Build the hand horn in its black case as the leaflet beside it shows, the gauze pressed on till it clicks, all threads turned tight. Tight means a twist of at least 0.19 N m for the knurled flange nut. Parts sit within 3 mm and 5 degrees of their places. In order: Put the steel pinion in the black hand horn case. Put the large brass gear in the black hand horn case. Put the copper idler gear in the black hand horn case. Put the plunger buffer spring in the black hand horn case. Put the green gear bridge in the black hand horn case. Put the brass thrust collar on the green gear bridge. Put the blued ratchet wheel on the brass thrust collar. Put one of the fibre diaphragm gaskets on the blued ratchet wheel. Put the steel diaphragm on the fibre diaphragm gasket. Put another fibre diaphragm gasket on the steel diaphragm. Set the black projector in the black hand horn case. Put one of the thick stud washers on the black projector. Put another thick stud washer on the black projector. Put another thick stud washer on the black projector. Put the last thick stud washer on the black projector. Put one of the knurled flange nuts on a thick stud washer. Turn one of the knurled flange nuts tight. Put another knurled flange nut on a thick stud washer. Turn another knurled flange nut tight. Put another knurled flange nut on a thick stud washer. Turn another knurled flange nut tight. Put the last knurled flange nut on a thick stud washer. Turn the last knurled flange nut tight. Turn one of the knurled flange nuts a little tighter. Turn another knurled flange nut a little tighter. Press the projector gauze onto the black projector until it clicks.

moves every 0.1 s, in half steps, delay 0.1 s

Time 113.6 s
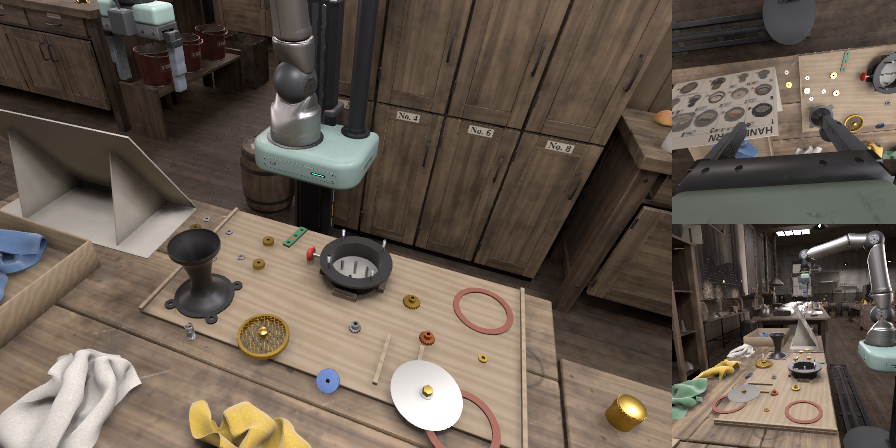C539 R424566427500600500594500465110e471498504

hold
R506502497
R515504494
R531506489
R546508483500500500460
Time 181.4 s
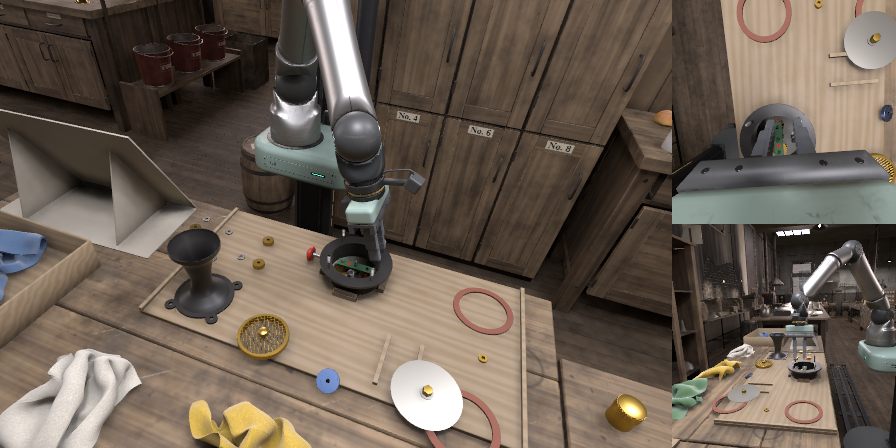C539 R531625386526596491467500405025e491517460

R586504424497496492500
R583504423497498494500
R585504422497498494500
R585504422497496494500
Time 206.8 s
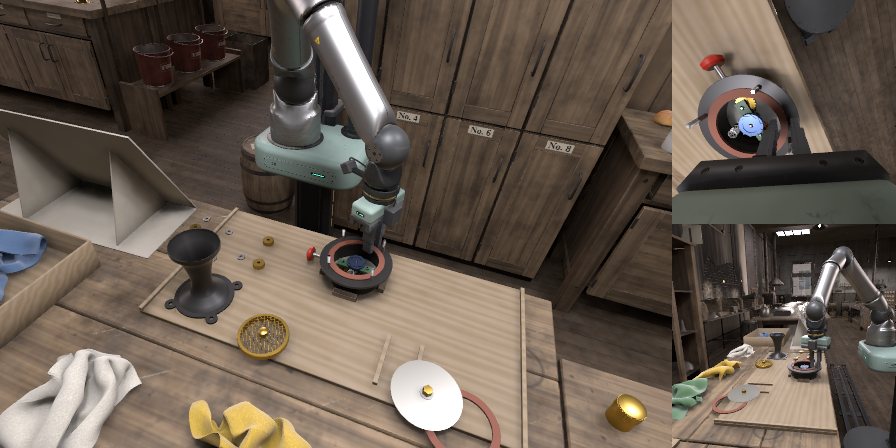C539 R529638405500600500566500575017e482520455

R500462498
R501438492
R507432477498500498500
R514450447495500495500
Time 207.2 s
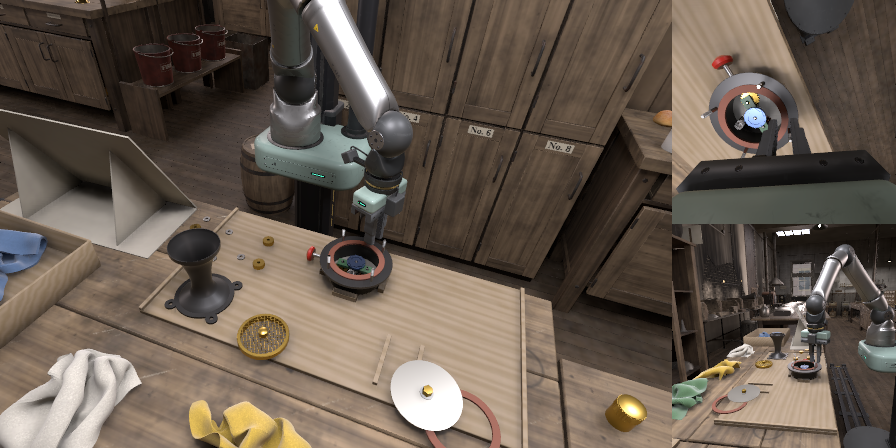C539 R529627404500600499566500575017e480516460

R522476418493500491500
R526502393490498489500
R529516382488498490512
R532524378488500490500
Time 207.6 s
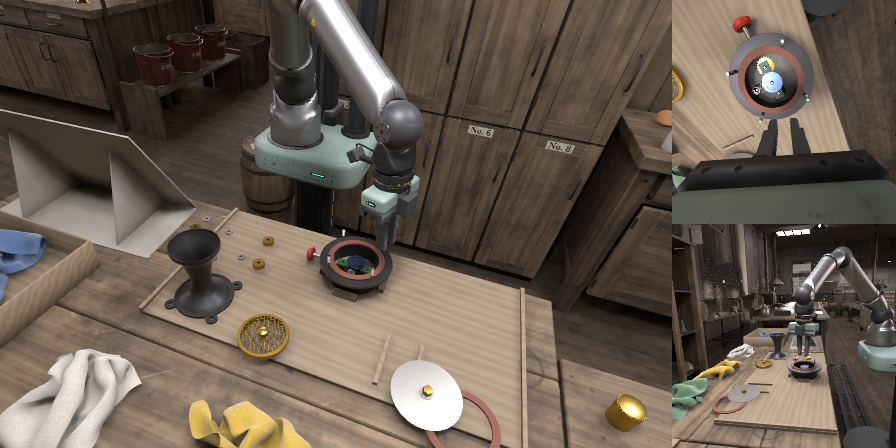C539 R534623384507600494566500575020e481525450

R532524378488500488500
R530524378488498488500
R530522376486498488500
R532522378486498488500
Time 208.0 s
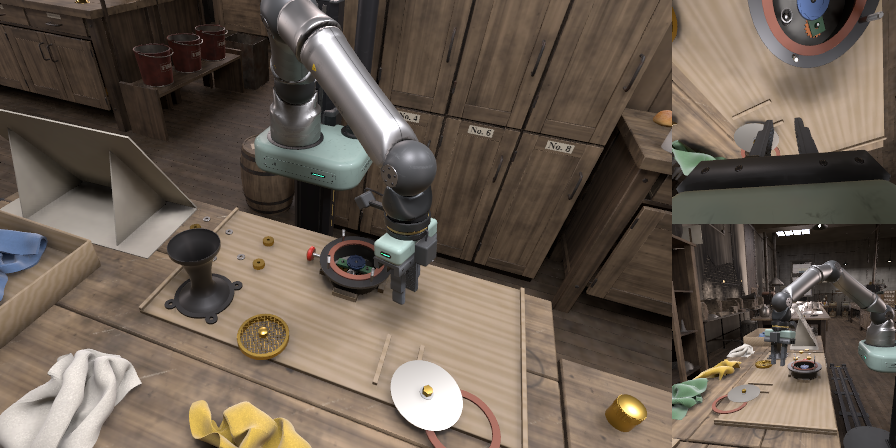C539 R541628357516598486565500576029e486544436

R531526384488500488500
R526532401488500490500
R520534428491500493500
R510530460
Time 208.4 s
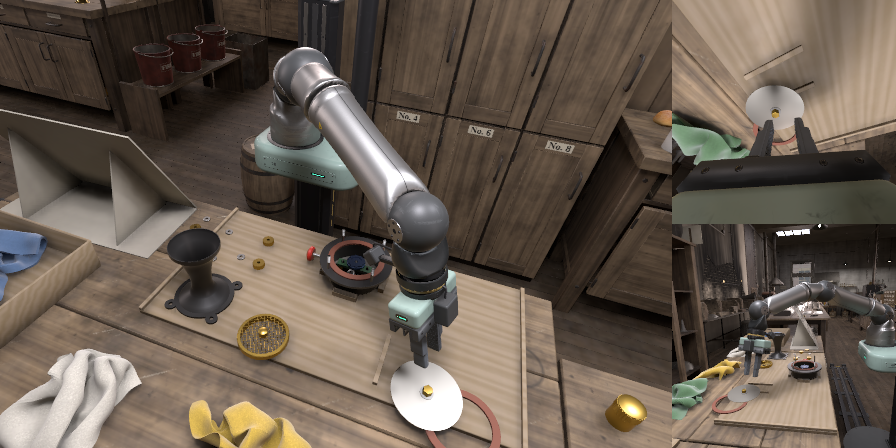C539 R546633336523595479565501576029e493562428

R506524483496500499500
R501512494
hold
hold
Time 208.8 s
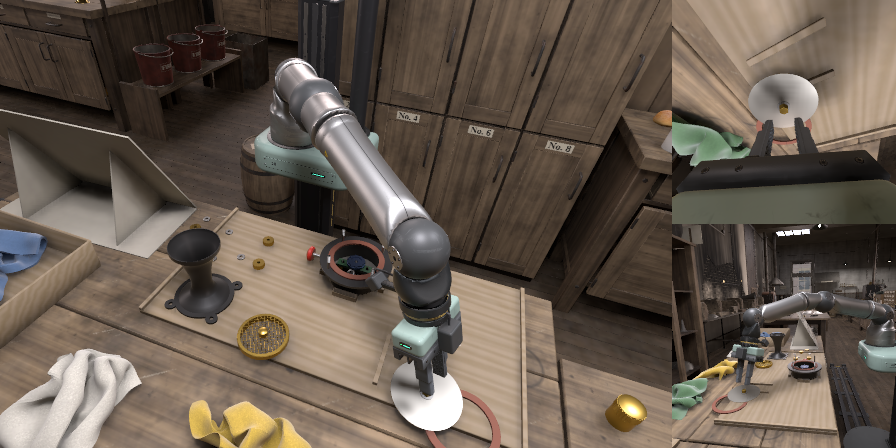C539 R548638331524594477565502576029e497571426

hold
hold
R502508500
R502516500502500502500
R502526500
